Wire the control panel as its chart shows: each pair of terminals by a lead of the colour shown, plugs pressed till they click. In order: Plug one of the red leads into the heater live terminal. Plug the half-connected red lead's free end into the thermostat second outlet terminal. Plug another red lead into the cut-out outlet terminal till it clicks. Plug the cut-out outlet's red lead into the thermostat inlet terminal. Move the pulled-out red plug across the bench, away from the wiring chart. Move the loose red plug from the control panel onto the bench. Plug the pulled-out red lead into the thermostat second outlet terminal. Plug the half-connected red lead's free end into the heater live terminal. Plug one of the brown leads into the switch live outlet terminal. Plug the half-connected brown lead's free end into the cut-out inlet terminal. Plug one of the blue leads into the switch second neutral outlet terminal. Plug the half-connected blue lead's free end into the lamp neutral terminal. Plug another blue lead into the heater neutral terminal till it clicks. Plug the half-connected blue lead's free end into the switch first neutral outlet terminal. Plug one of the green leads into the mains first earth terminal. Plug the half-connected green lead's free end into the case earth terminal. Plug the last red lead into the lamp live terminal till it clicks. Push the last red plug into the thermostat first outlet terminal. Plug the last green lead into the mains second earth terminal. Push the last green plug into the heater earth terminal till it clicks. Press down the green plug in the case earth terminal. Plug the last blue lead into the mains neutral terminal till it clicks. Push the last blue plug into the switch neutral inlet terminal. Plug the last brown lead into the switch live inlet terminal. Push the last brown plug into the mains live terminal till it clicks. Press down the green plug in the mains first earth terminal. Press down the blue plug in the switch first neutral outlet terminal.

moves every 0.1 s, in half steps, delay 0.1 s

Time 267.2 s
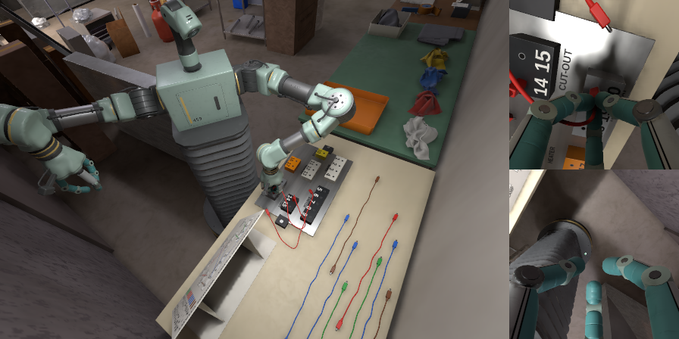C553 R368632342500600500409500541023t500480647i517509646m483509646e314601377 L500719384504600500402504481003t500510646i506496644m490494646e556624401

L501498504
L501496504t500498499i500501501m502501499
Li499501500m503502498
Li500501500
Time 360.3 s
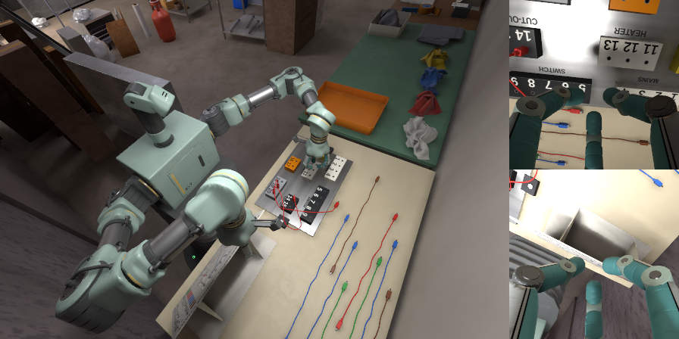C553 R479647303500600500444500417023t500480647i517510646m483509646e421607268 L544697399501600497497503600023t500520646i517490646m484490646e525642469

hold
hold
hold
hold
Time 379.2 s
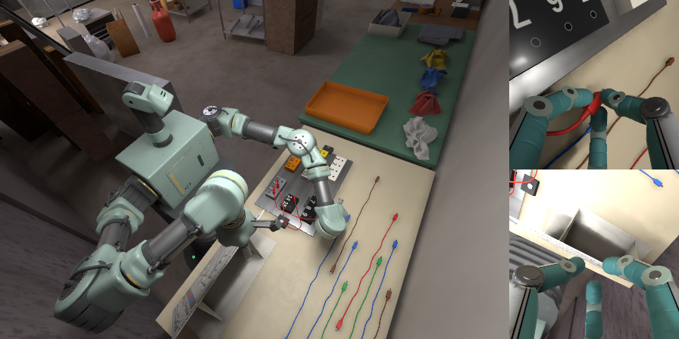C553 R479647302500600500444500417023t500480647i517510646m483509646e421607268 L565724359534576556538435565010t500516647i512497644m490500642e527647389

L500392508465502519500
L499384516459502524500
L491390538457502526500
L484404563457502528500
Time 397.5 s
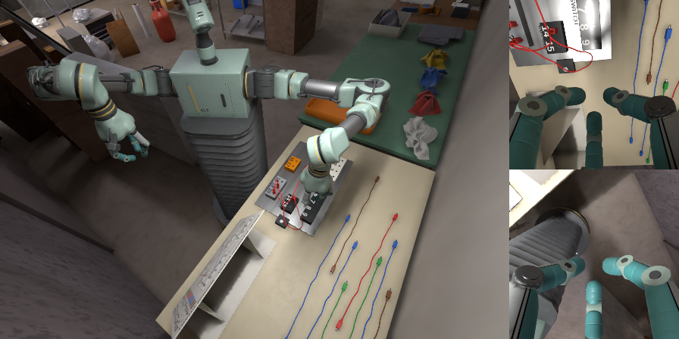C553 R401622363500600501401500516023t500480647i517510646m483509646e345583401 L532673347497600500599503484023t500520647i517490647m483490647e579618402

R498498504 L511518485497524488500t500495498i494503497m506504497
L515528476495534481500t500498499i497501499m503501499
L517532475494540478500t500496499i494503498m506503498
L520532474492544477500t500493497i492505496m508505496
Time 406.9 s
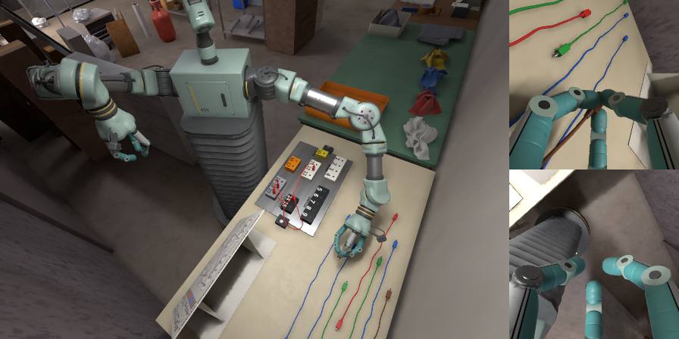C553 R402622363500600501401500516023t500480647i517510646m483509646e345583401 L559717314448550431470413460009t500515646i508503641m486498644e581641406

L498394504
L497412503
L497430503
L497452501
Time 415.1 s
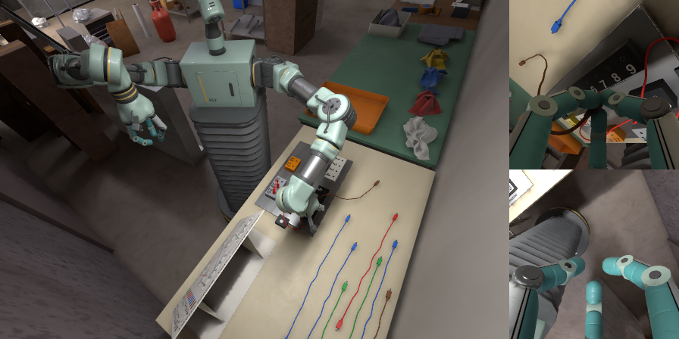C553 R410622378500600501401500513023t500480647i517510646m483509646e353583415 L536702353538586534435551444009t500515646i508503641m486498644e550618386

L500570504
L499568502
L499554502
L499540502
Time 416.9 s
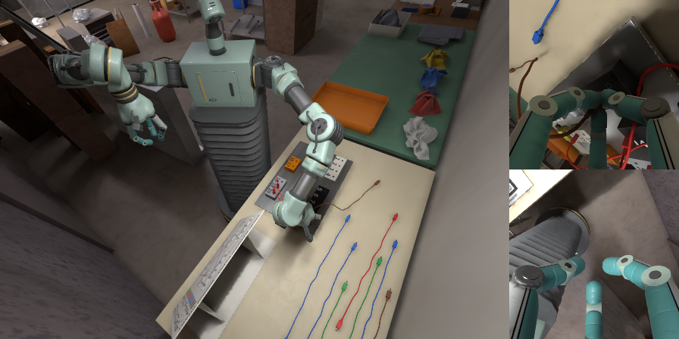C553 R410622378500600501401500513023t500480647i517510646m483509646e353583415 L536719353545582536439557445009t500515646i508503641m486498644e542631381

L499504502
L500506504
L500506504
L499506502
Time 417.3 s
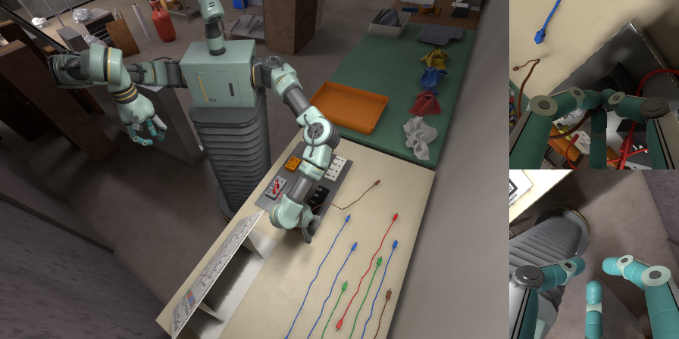C553 R410622378500600501401500513023t500480647i517510646m483509646e353583415 L536720352548580537442560445009t500515646i508503641m486498644e540634381

L499508502
L499508502
L500508504
hold
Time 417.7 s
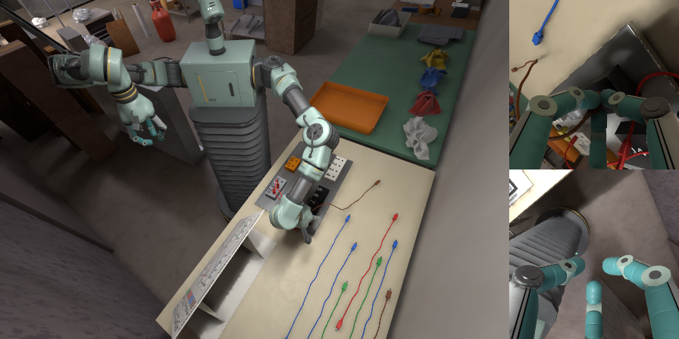C553 R410622378500600501401500513023t500480647i517510646m483509646e353583415 L536721352548580537442560445009t500515646i508503641m486498644e540635380

hold
hold
hold
L504508506
L505512509
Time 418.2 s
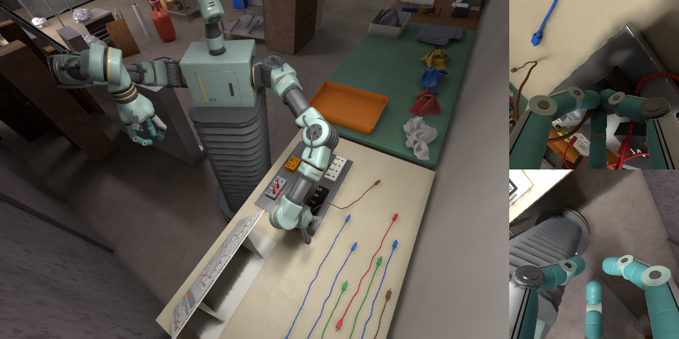C553 R410622378500600501401500513023t500480647i517510646m483509646e353583415 L536722352548580536442560445009t500515646i508503640m486498644e540635380

L507514510
L507516510
hold
L506514507
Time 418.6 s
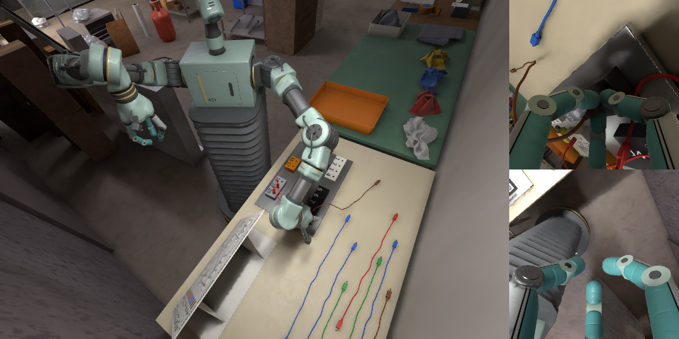C553 R410622378500600500401500513023t500480647i517510646m483509646e353583415 L536722352548580536442560445009t500515646i509503640m487498643e540635380

L506514507
hold
hold
Lt500501501
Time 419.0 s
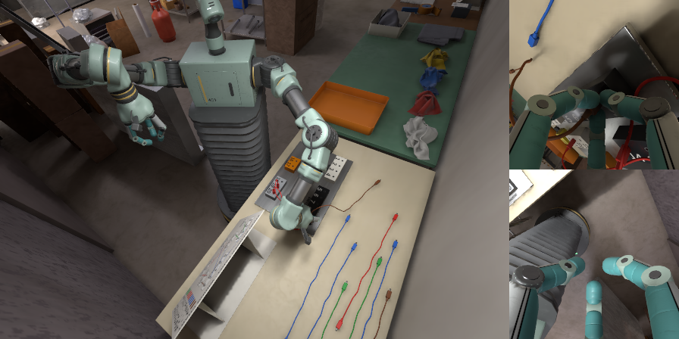C553 R410623378500600501401500513023t500480647i517510646m483509646e353583415 L536724352548580537442560445009t500515646i509503640m487497643e540636380

hold
hold
L506502507i491501496m508503497
L506498507499500502500t500501500i499500500m501500500
L506494507493500510500t500502500i501499500m499499500
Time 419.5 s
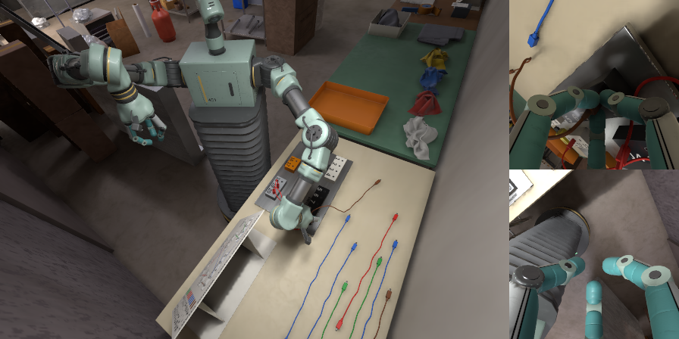C553 R410623378500600501401500513023t500480647i517510646m483509646e353583415 L536723353547580536441560445010t500515647i509503641m487497643e540636381

L507488508486500522500t500503500i502498500m498499500
L507482508477500531500t500503500i502498500m498499500
L506476507475500537500m499499500
L504476506473500536500
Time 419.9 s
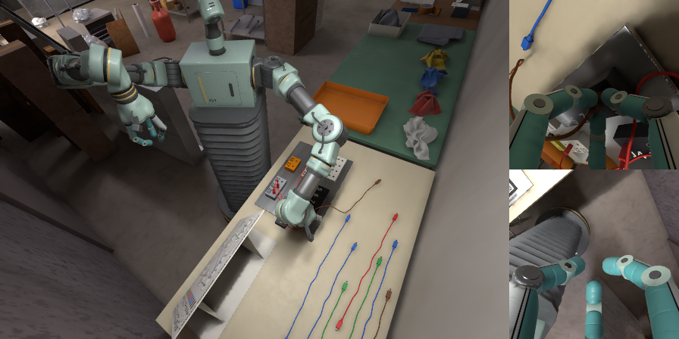C553 R410623378500600501401500513023t500480647i517510646m483509646e353583415 L537722353538587530435549441015t500518647i511501641m484496644e548634384

L502476505473500536500t500502500i501499501
L500476504473500536500i503494503m500497501
L500478504475502537500t500502500i505492504m499496502
L502478505475502537500i505492504m498495502
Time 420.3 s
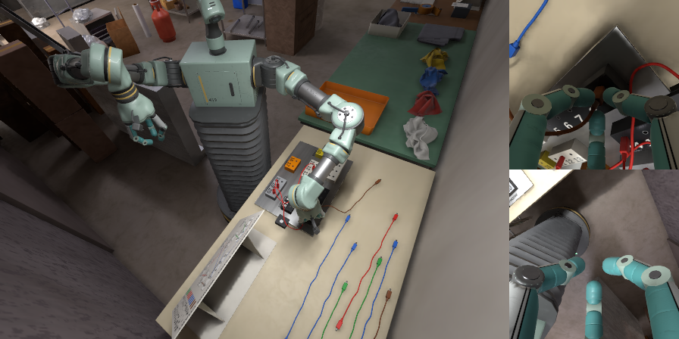C553 R410622378500600501401500513023t500480647i517510646m483509646e353583415 L537719353520597516428526436017t500520646i513498642m484494644e562632393

L502480505475502535500i504494503m498497502
L502482505480502526500m498498501
Lm499499501
L498492504495500506500
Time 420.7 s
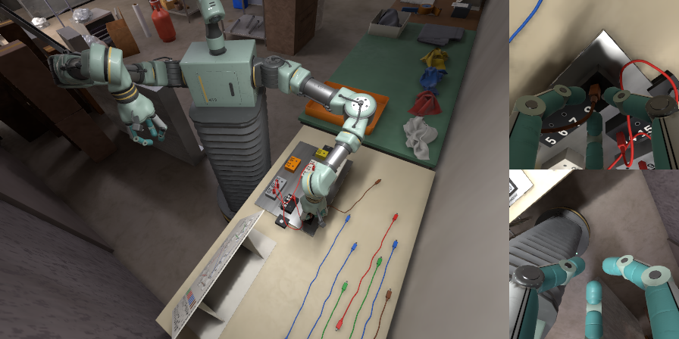C553 R410622378500600501401500513023t500480647i517510646m483509646e353583415 L537717353503600504424505435024t500521646i518491646m482490646e574632403

hold
hold
hold
L500504504t500495500i494503500m504502500
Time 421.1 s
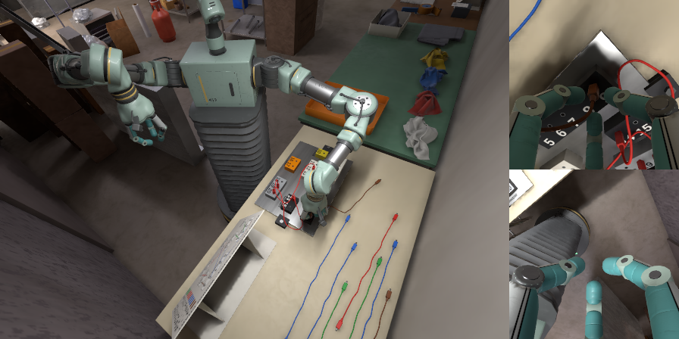C553 R410623378500600501401500513023t500480647i517510646m483509646e353583415 L537717353501600503424503435025t500521646i518490646m482490646e575632405

L499510506i492504500
L499510506t500495500i496502500m504502500
Lt500495500i496502500m504502500
Lt500495500m504502500
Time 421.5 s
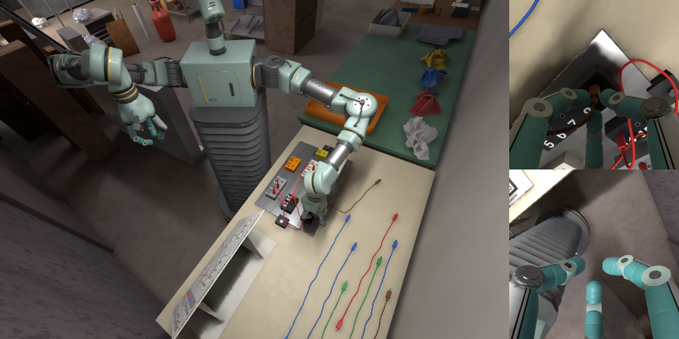C553 R410622378500600501401500513023t500480647i517510646m483509646e353583415 L537718354501600503424503435014t500515646i512493646m486492647e575633405

Lt500498500i499500500m502501500
L497498503t500494497i492504496m509505496
Lt500499500i499501500m502501500
Lt500495498i494504497m507504497
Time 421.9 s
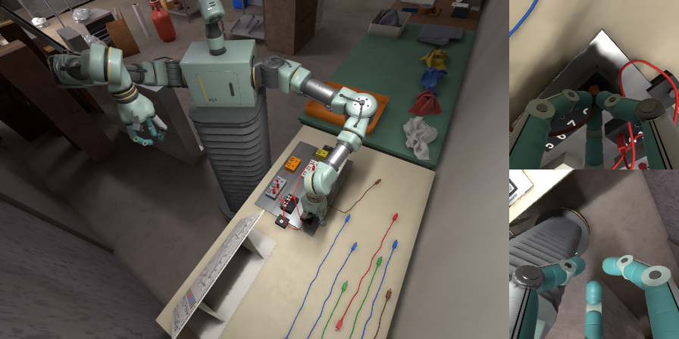C553 R410622378500600501401500513023t500480647i517510646m483509646e353583415 L537719353501600503424503435003t500510645i508495645m491495645e575633405

L497498503t500491496i488507493m511506493
Lt500490495i487507492m512507492
Lt500493496i490505494m510505494
L498498504t500494497i492504495m508504495
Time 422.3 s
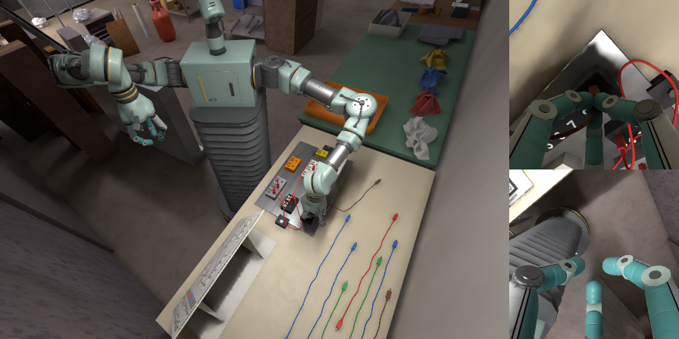C553 R410622378500600501401500513023t500480647i517510646m483509646e353583415 L537719354501600503424503435001t500508645i508496645m492496645e575633405

Lt500495498i493504496m506504496
Lt500496498i494503497m506503497
Lm505503497
Lt500497499i495503498m505502498
Lm504502498
L499500502i496502498
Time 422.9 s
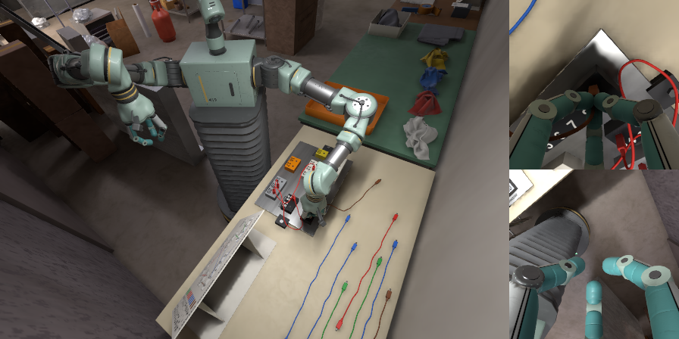C553 R410622378500600501401500513023t500480647i517510646m483509646e353583415 L537719354501600503424503435002t500509646i508496645m492495645e575633405

L499504502t500498499m504502498
L499508502i497501499m502501499
L498512504t500499500i498501500
L498514504i499501500m501500500
L500518504
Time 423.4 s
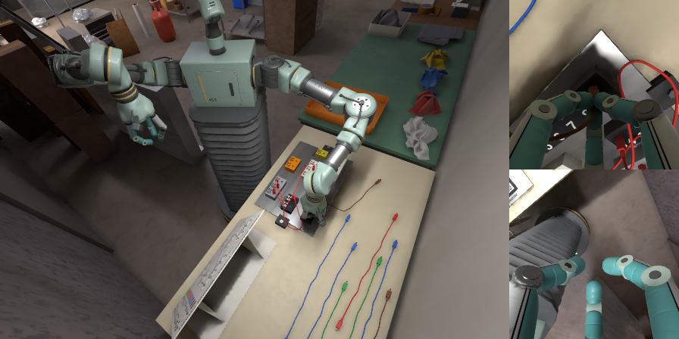C553 R410622378500600500401500513023t500480647i517510646m483509646e353583415 L537719353501600502424502435002t500509646i508495645m491495645e575634405

L500520504t500499500
Lt500500499i500500501
L498516504t500501500m500500501
L498510504i500500501
L498506504t500497499i497502499m503502499
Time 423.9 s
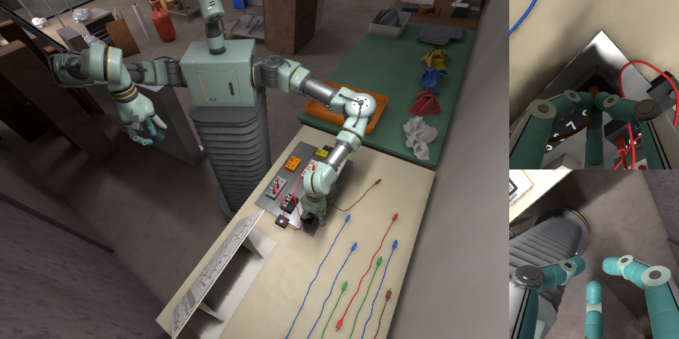C553 R410622378500600500401500513023t500480647i517510646m483509646e353583415 L537719354501600502424502435003t500510646i508495645m491495645e575634405

L498500504t500495498i494503498m506503498
L498498504
Li495503498
Lt500497499i496502498m504502498
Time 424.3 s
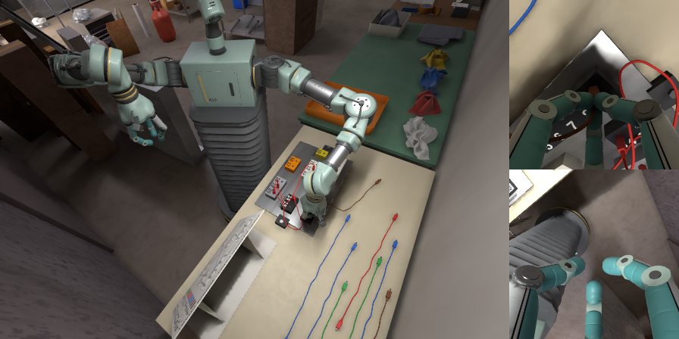C553 R410623378500600501401500513023t500480647i517510646m483509646e353583415 L537719353501600503424503435002t500509646i508496645m492495645e575634405

Lt500498499i497502499m503501499
Lt500499499i498501499m502501499
Lt500499500i499501500m501500500
L498498504t500499500i499500500
L498494504t500501500i501499500m499499500
L498488504t500505500i504497501m496497501
L499478502t500508500i507496501m494496501
L497464501m494497501
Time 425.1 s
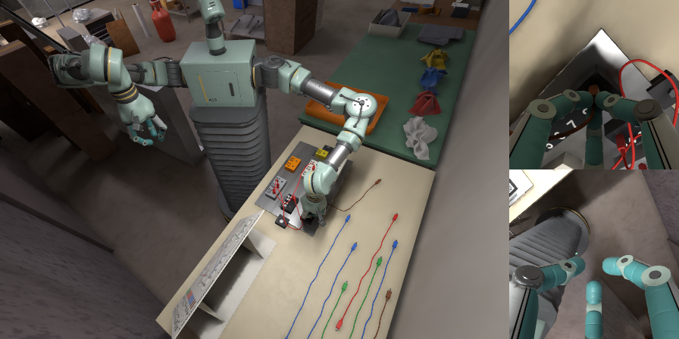C553 R410622378500600501401500513023t500480647i517510646m483509646e353583415 L537719354501600503424503435006t500511646i510495646m490494646e575633405

L497446501500492500500m496498500
L497434501499482502500
L499438502497470501500
L498448504497460503500
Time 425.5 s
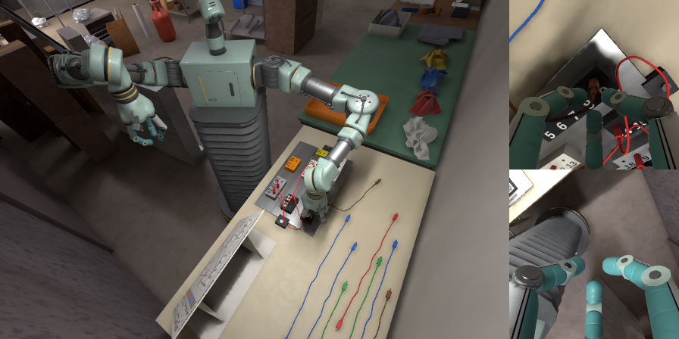C553 R410622378500600501401500513023t500480647i517510646m483509646e353583415 L537712354501600503426503432019t500518647i515491647m485491647e576630406

L500462504497452503500
L500472504497450503500
L504478506495448502500
L507482508495448502500
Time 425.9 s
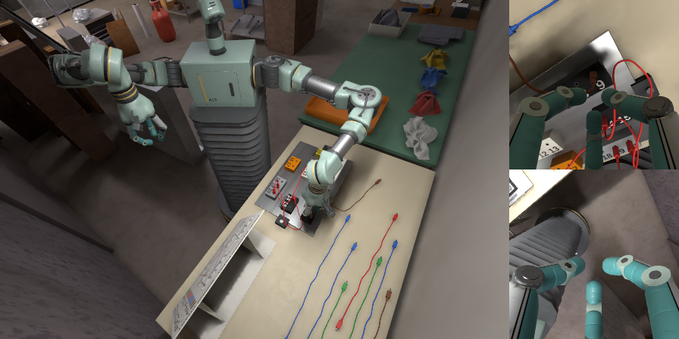C553 R410622378500600501401500513023t500480647i517510646m483509646e353583415 L537705354499600501444500417020t500518647i515491647m484491647e578629408

L511484509492448503500
L515484511492448503500
L516486514492450503500
L518488513493450501500
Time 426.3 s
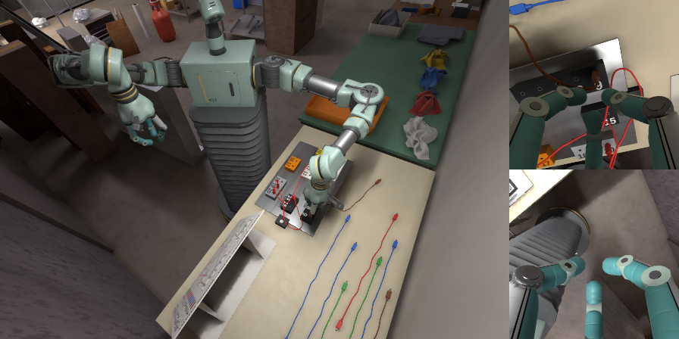C553 R410622378500600501401500513023t500480647i517510646m483509646e353583415 L538703355498600497470496405020t500518647i515491647m484491647e581629412

L518490513493450501500
L518490513491448500500
L519492515492448499500
L521492516492448499500
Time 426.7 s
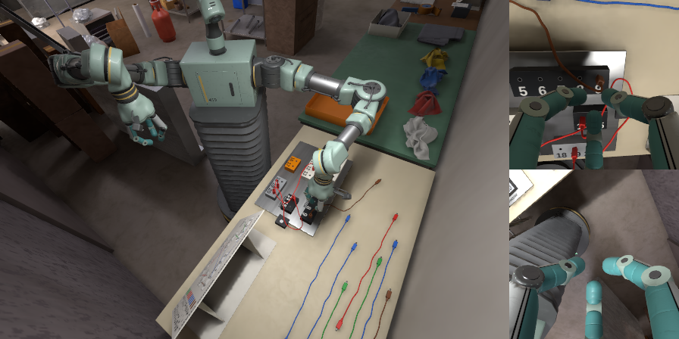C553 R410622378500600501401500513023t500480647i517510646m483509646e353583415 L542702356499600491501491400020t500518647i515491647m484491647e585630417

L523494517492450499500
L523492517490450498500
L523494517490450498500
L525494518489448495500
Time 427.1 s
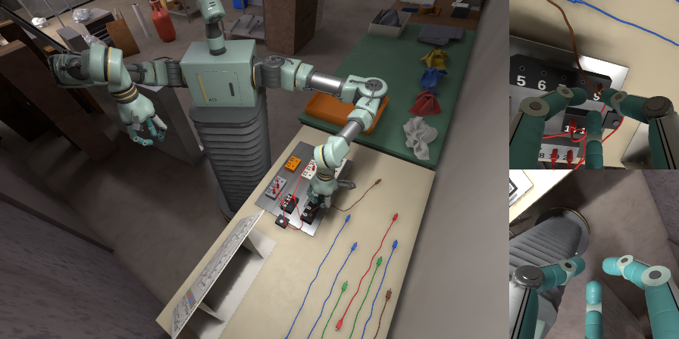C553 R410622378500600501401500513023t500480647i517510646m483509646e353583415 L545701358502599488525487404020t500518647i515491647m484491647e587630421

L527496519489448495500
L527494519490450493500
L529494519490450493500
L530494520490450493500
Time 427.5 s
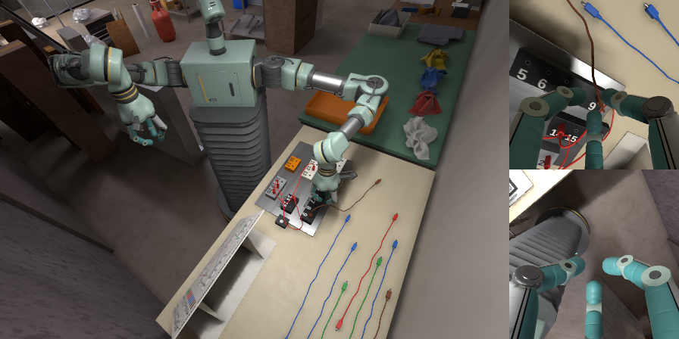C553 R410622378500600501401500513023t500480647i517510646m483509646e353583415 L550701360509598483550481415020t500518647i515491647m484491647e589631424

L532496521491450491500
L532498521491450491500
L534498522492450490500e503496503
L536498523491450487500
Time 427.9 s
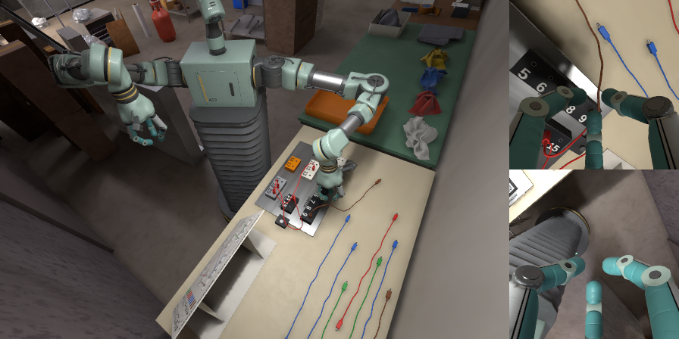C553 R410622378500600501401500513023t500480647i517510646m483509646e353583415 L556701363518597482572474436020t500518647i515491647m484491647e590631428

L540496523491450485500
L541496525491452485500
L543496526492452483500
L545498527493452481500
